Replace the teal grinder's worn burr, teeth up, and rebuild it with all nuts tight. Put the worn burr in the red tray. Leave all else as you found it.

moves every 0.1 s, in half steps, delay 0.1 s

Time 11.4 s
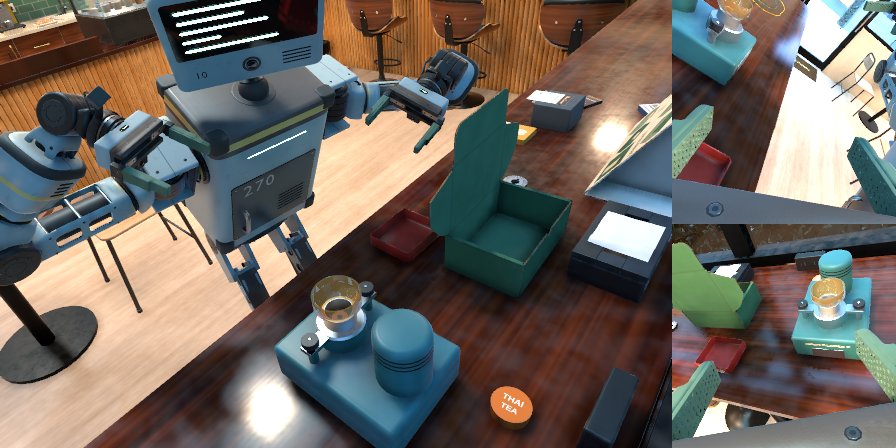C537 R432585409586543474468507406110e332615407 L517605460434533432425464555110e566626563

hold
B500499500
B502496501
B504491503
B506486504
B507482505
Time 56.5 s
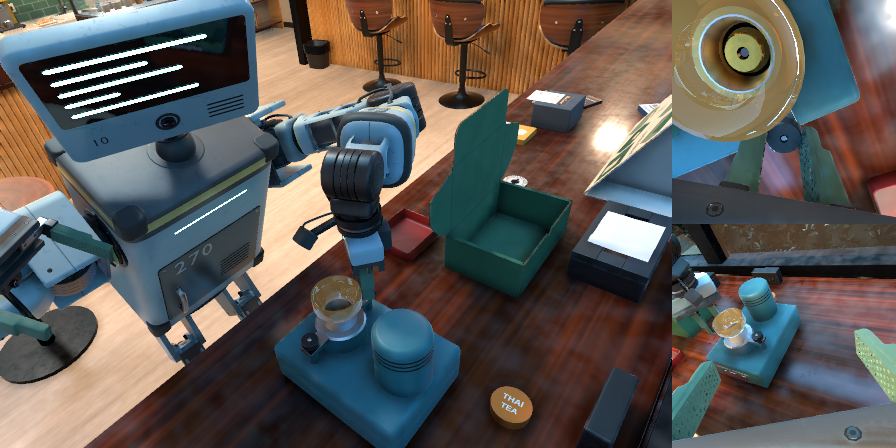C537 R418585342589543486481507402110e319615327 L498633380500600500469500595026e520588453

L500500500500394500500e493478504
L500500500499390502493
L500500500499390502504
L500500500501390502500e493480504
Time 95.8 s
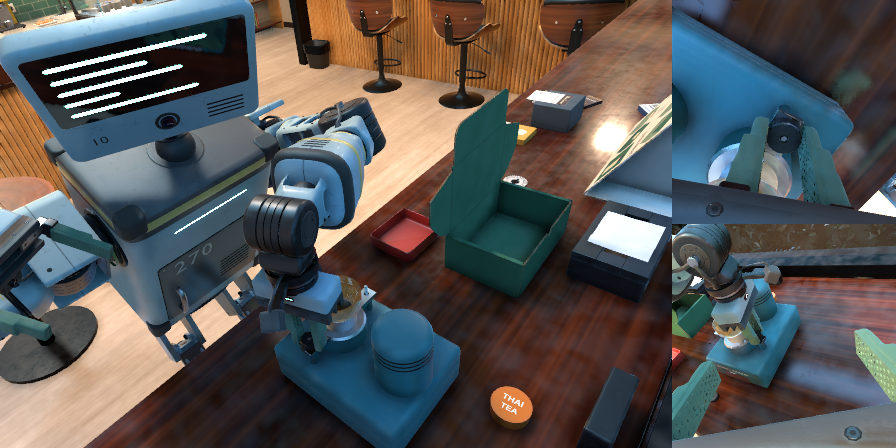C537 R418585342589543485481507402110e319615327 L475633355500600500403500523026e498584429

L500498500500436500500
L500498500500478500500
hold
hold
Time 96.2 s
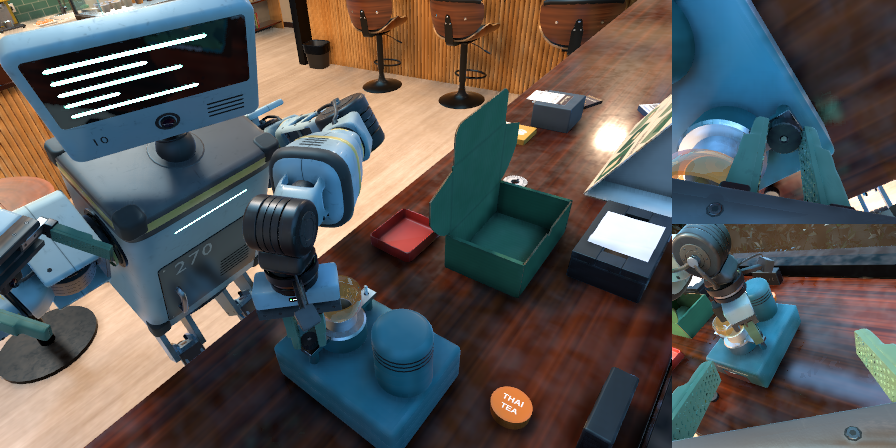C537 R418585342589543486481507402110e319615327 L475633355500600500400500495026e498583429

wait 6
L500498500500536500510
L500498500500572500505
L500500500500594500500e502506499
L500500500500606500500
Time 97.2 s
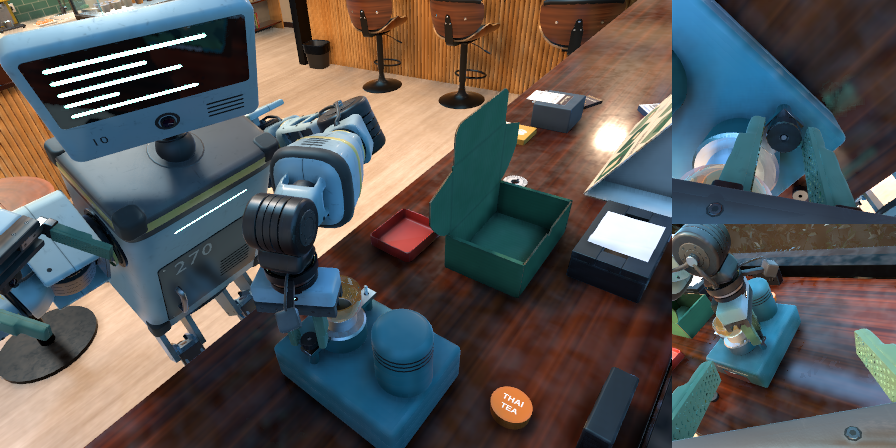C537 R418585342589543486481507402110e319615327 L475633355500600500408500539031e499584429

L500500500500610500500
L500502500500610500500
L500502500501610498500
L500500500501602498500
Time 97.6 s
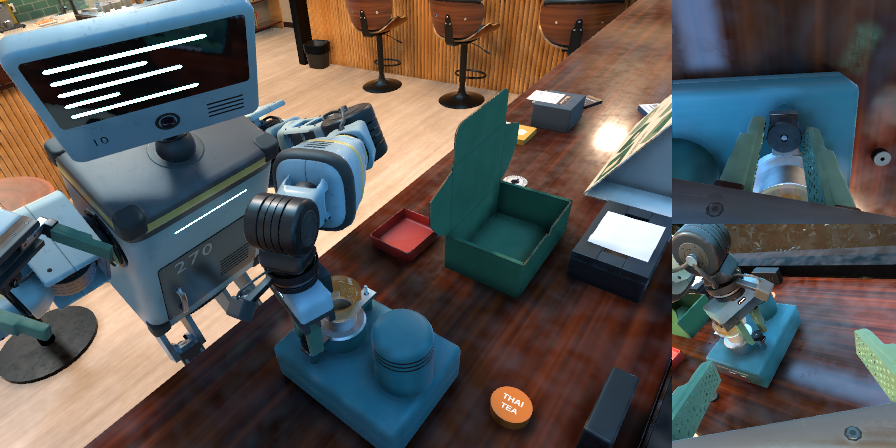C537 R418585342589543486481507402110e319615327 L476633355500600500466500594031e500588428

L500500500500564500500
L500500500500524500500
hold
hold
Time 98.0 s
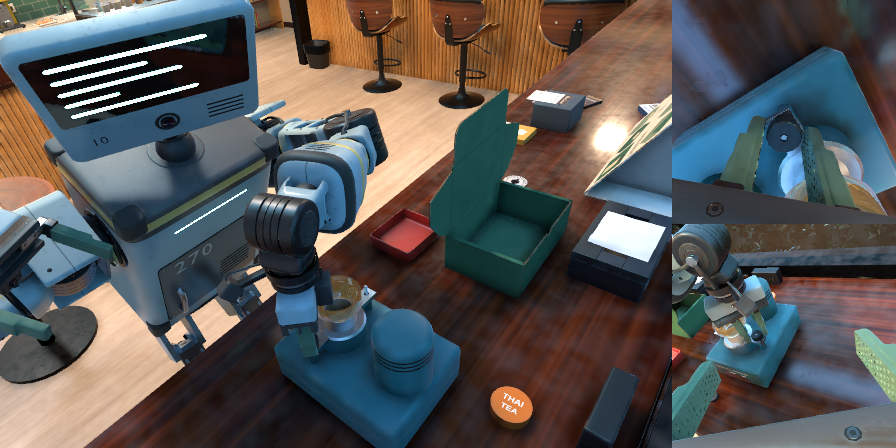C537 R418585342589543486481507402110e319615327 L475633355500600500495500600031e500589428

hold
hold
L500502500
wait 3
L500500500500464500489
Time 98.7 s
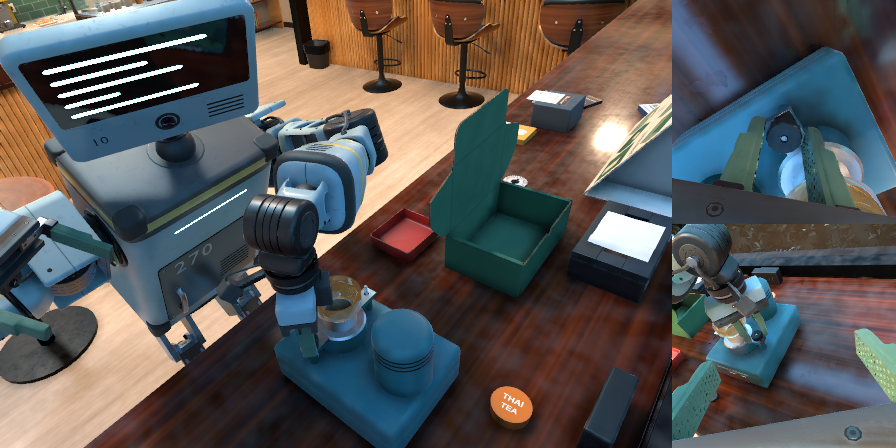C537 R418585342589543486481507402110e319615327 L475633355500600500495500600031e500589428

L500500500500426500500
L500500500499404502500
L500500500499396502500e496482505
L500500500500392500500
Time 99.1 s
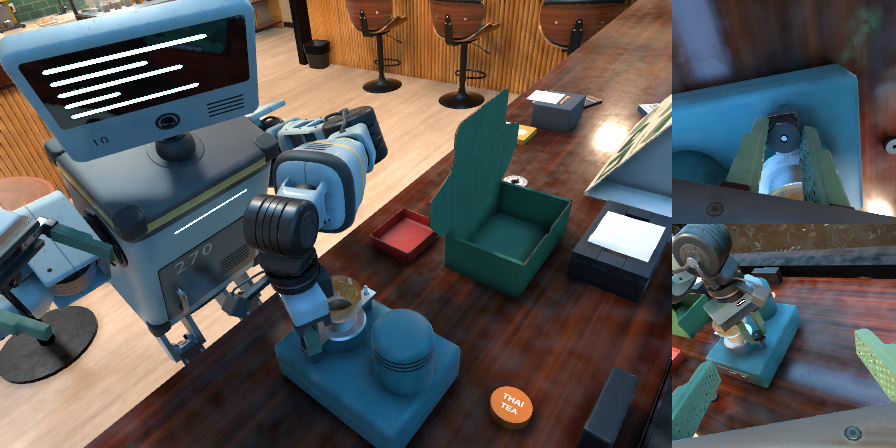C537 R418585343589543486481507402110e319615327 L475633356500600500442500582026e499587429

L500500500500390500493
L500498500500388500504
L500498500500396500500
L500500500499436502500
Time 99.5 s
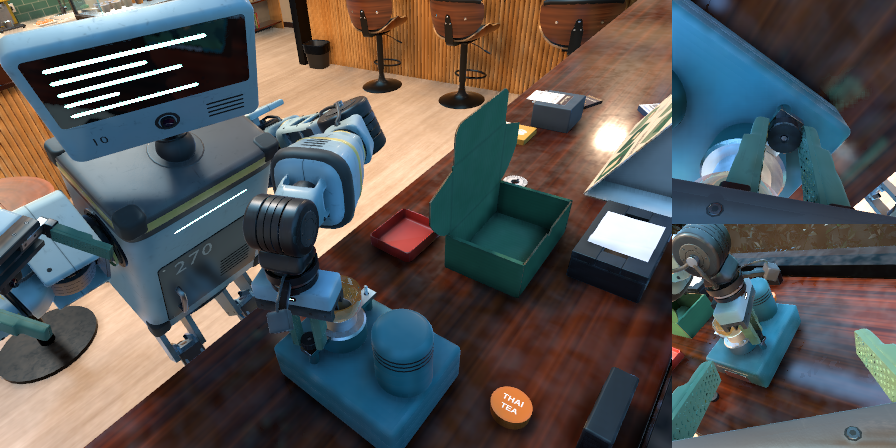C537 R418585342589543486481507402110e319615327 L475633356500600500401500513026e498583429

L500500500500478500500
hold
hold
hold
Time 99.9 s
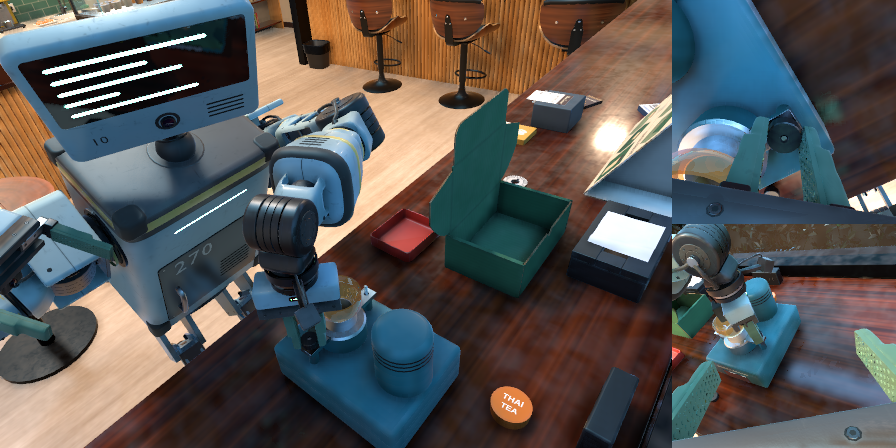C537 R418585342589543486481507402110e319615327 L475633356500600500400500495026e498583429

hold
L500500500500536500510
L500500500500574500505
L500500500500594500500
L500500500500604500500
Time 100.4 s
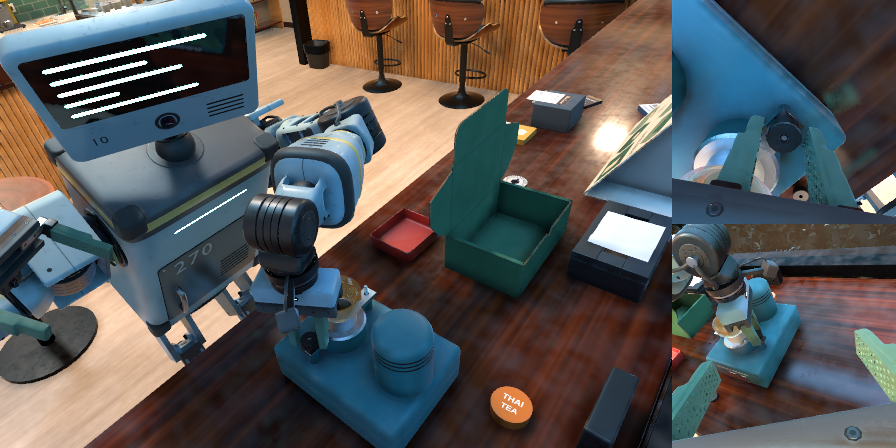C537 R418585342589543486481507402110e319615327 L475633356500600500408500539031e499585429

L500500500501610498500e502510499
L501500498501610498500
L500500500500610500500
L500500500500602500500
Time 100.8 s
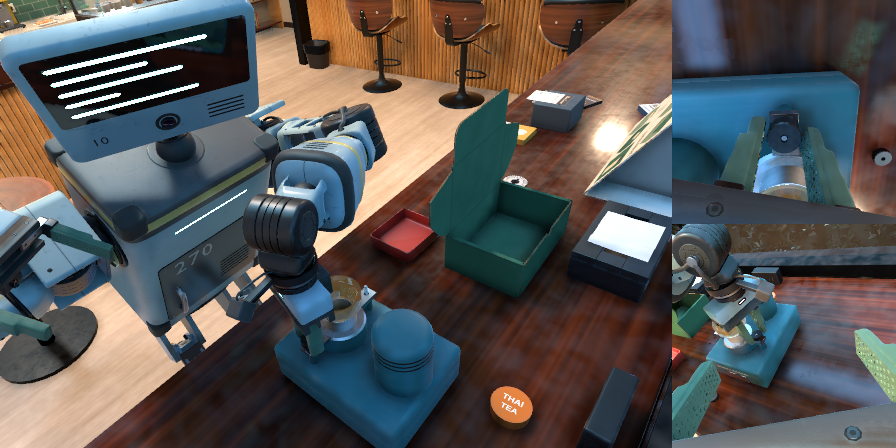C537 R417585342589543486481507402110e319615327 L475633355500600500466500594031e500588428

L502500501500564500500
L500500500500524500500
hold
hold
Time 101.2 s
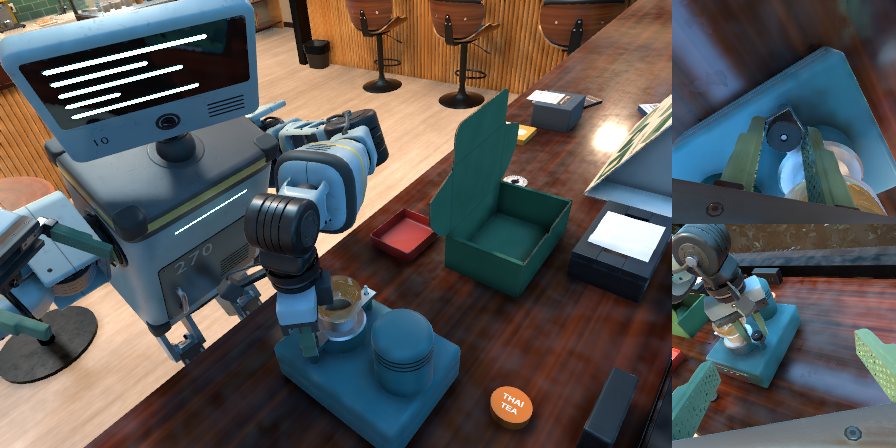C537 R418585342589543486481507402110e319615327 L476633355500600500495500600031e500589428

L500500500500462500489
L500500500500426500500
L498500499500406500500e495486503
L498500499500396500500
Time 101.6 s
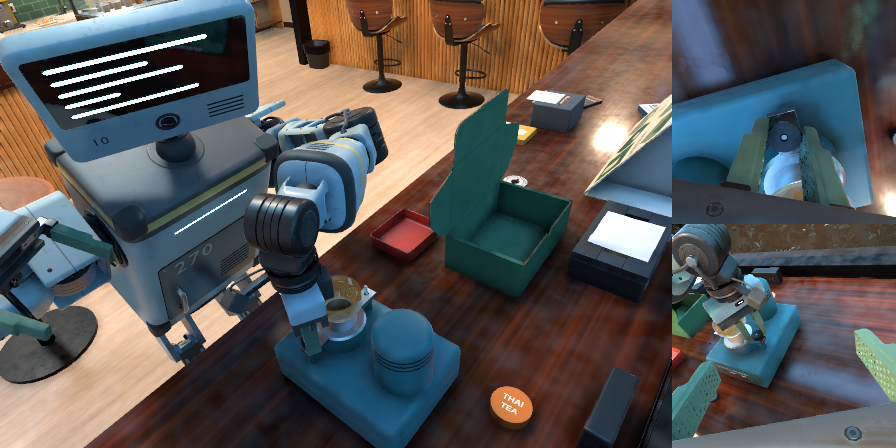C537 R418585343589543486481507402110e319615327 L476633356500600500451500587025e500588428

L498500499499390502500
L498500499499390502494
L498500499499390502500e494482505
L499500498499396502500
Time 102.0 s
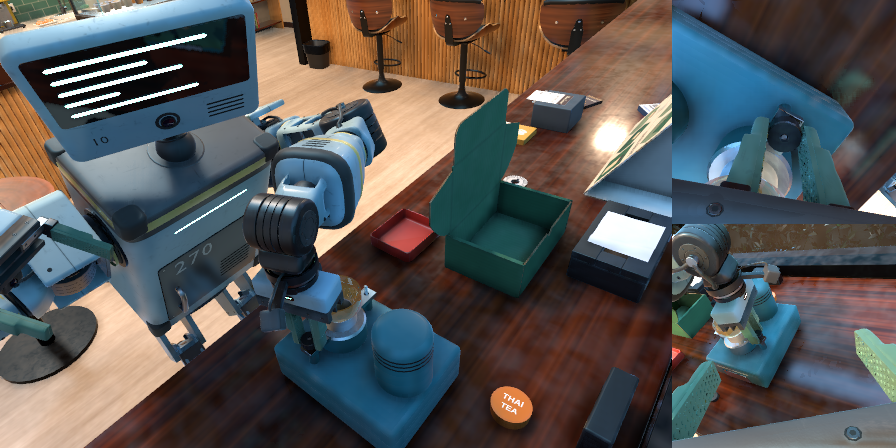C537 R418585343589543486481507402110e319615327 L475633356500600500403500523025e499584429

L501500498500436500500
L501500498500478500500
hold
hold
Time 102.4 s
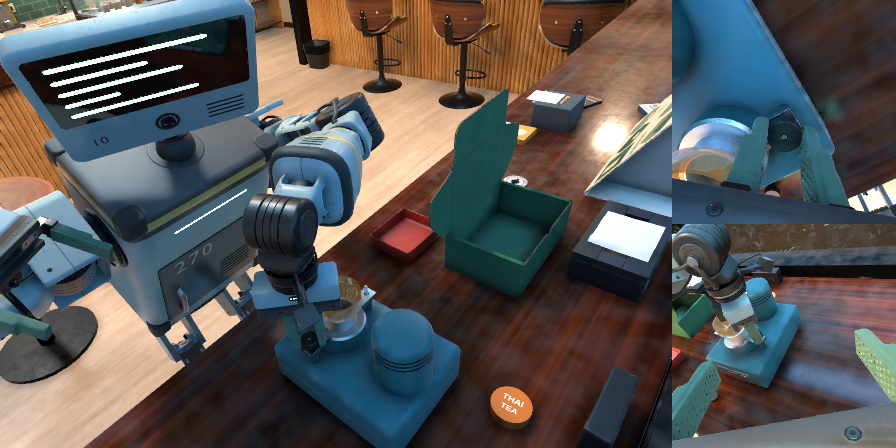C537 R418585343589543486481507402110e319615327 L475633356500600500400500494025e498583429

L501500498500536500510
L501500498500574500506
L501500498500596500500
L500500500500606500500
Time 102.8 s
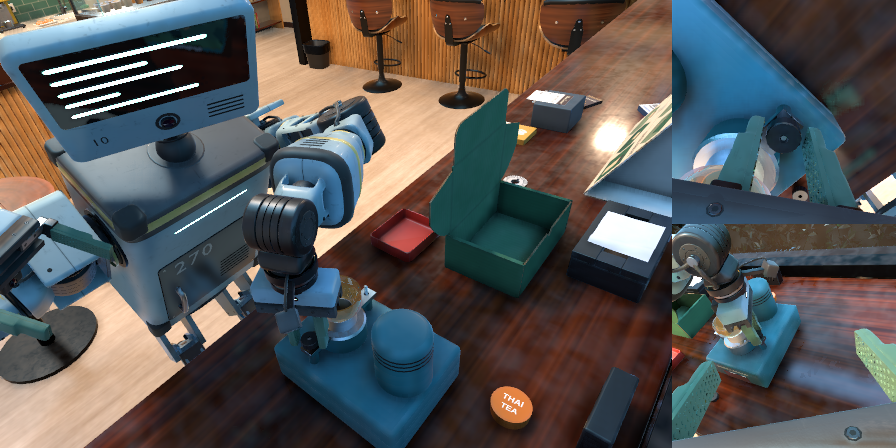C537 R418585342589543486481507402110e319615327 L475633355500600500408500539031e499585429

L501500502500610500500
L502500501500610500500e502506499
L500502500501610498500
L498500499501602498500
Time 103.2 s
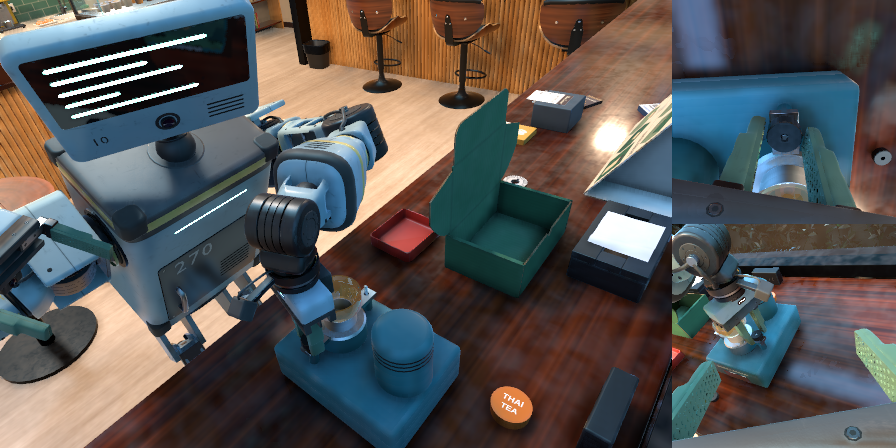C537 R418585343589543485481507402110e319615327 L476633355500600500467500594031e500587428

L500500500500564500500
L500500500
L500500500500504500500
L500500500
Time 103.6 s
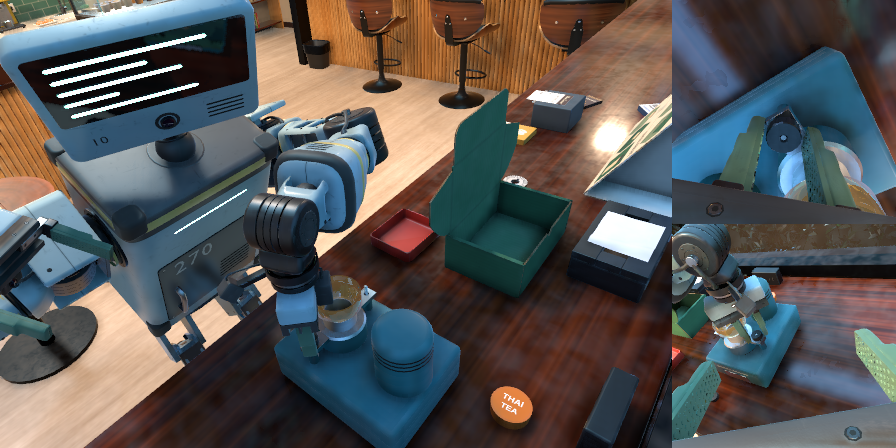C537 R418585343589543486481507402110e319615327 L475633356500600500495500600031e500589428

hold
L500500500500498500489
hold
hold
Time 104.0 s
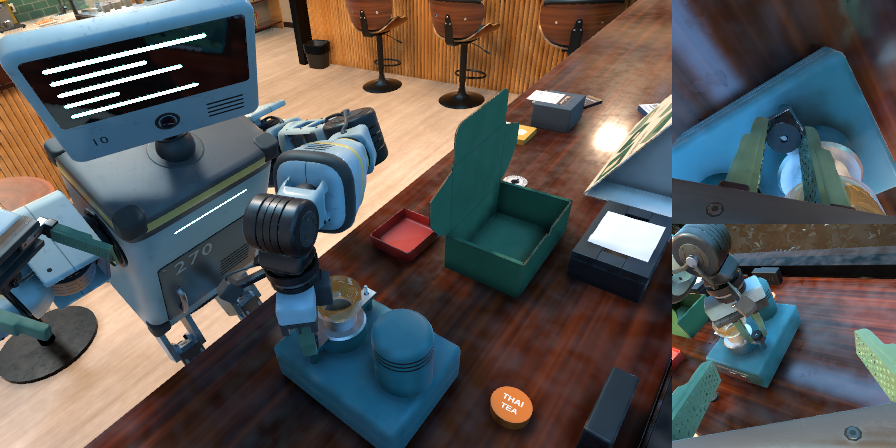C537 R418585342589543486481507402110e319615327 L475633355500600500494500600026e500589428

hold
L500500500500494500493
L500500500500464500504
L500500500500432500500
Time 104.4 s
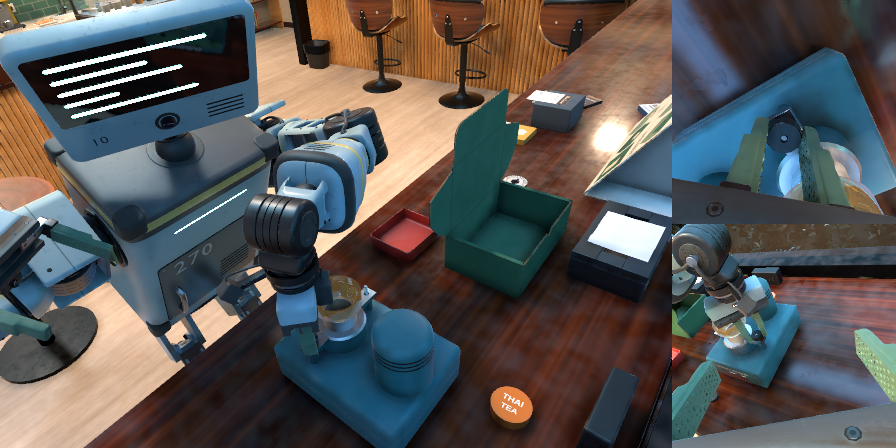C537 R418585342589543486481507402110e319615327 L475633355500600500483500599026e500588428

L500500500500408500500
L500500500499396502500
L500498500499390502500
L499496502500390500500
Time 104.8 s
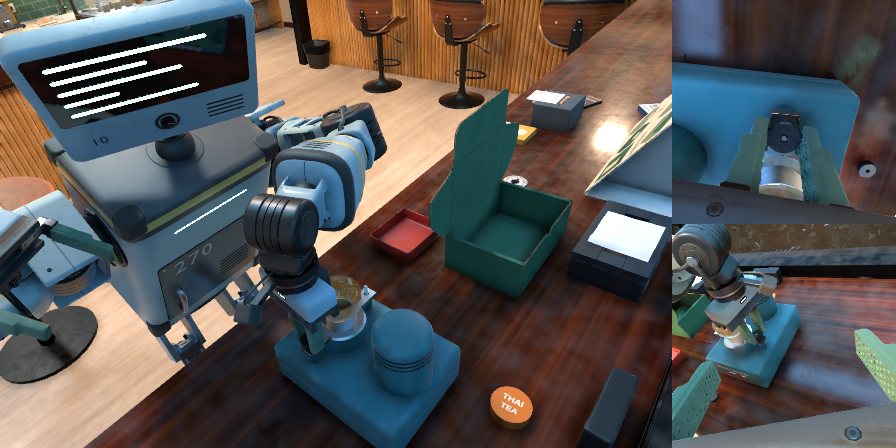C537 R418585342589543486481507402110e319615327 L475633356500600500420500560026e499586429

L500496500500390500500e491478503
L500496500500398500500
L500496500500436500500
L500498500499476502500
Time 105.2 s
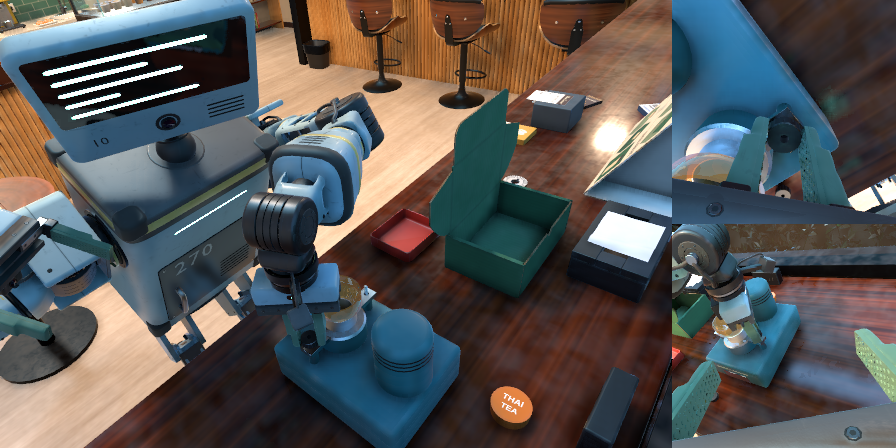C537 R417585343589543486481507402110e319615327 L475632356500600500400500496026e498582429

hold
L500500500500500500500
L498496499
L496480499
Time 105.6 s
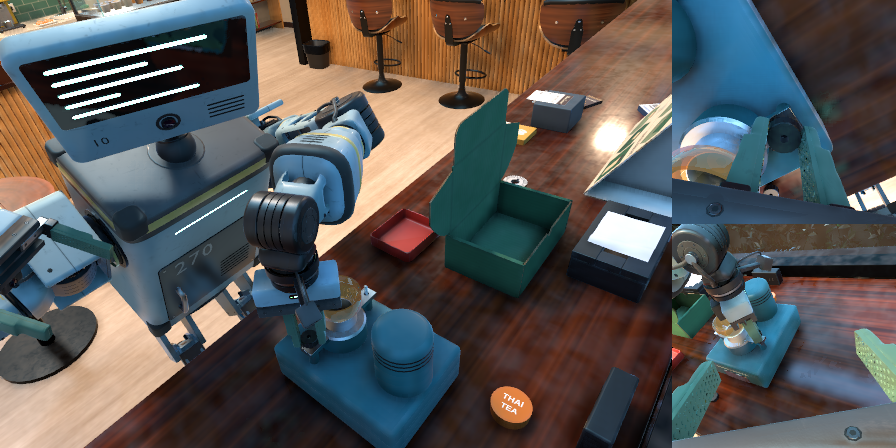C537 R418585342589543486481507402110e319615327 L475632356500600500400500494026e498582429

L490464499496500499500
L468466509484498497500
L447484524471498498500
L444510539467496498500
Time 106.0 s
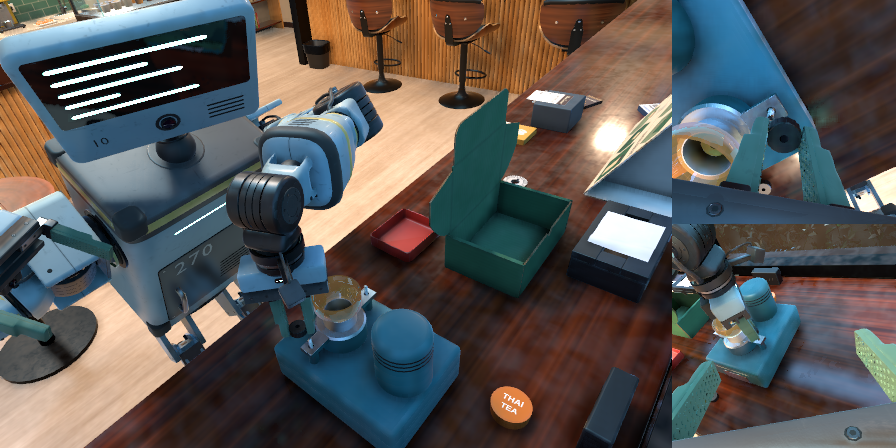C537 R417585342589543486481507402110e319615327 L469626358502599489400501493026e500577434

L448534549471496500500
L453556559480494502500
L457568564493494504500
L466576565505494506500e514506510
